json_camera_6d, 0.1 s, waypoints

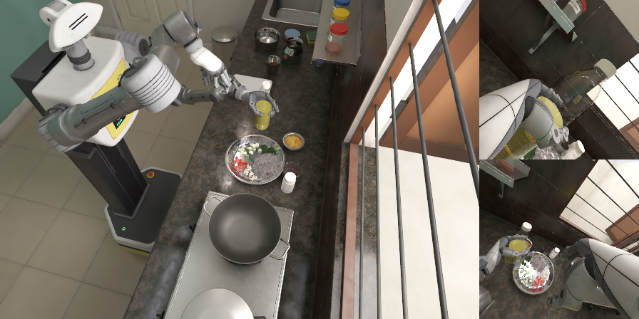R -87 -270 1054, -1 56 83, 86 43 -29, 63, tips 12 11 134, 26 91 135, 6 91 135, -10 43 72. L 112 -198 1223, 31 84 -44, -95 25 -18, 40, tips 15 -25 132, 25 -97 138, 7 -67 135, -11 -79 131. Camera 1094, 1 -56 -83
{"right": {"position": [-0.087, -0.270, 1.054], "rotation": [0.515, -0.707, 0.485, 0.857, 0.429, -0.286], "gripper": 0.063, "thumb": [0.012, 0.011, 0.134], "index": [0.026, 0.091, 0.135], "middle": [0.006, 0.091, 0.135], "ring": [-0.010, 0.043, 0.072]}, "left": {"position": [0.112, -0.198, 1.223], "rotation": [0.047, -0.476, -0.878, -0.951, 0.247, -0.185], "gripper": 0.040, "thumb": [0.015, -0.025, 0.132], "index": [0.025, -0.097, 0.138], "middle": [0.007, -0.067, 0.135], "ring": [-0.011, -0.079, 0.131]}}

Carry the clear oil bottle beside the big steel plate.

{"right": {"position": [-0.104, -0.276, 1.088], "rotation": [0.543, -0.692, 0.475, 0.840, 0.452, -0.300], "gripper": 0.064, "thumb": [0.012, 0.011, 0.134], "index": [0.026, 0.091, 0.135], "middle": [0.006, 0.091, 0.135], "ring": [-0.010, 0.043, 0.072]}, "left": {"position": [0.013, -0.185, 1.216], "rotation": [0.032, -0.470, -0.882, -0.989, 0.112, -0.095], "gripper": 0.025, "thumb": [0.010, -0.049, 0.126], "index": [0.025, -0.091, 0.139], "middle": [0.006, -0.055, 0.130], "ring": [-0.011, -0.082, 0.131]}}
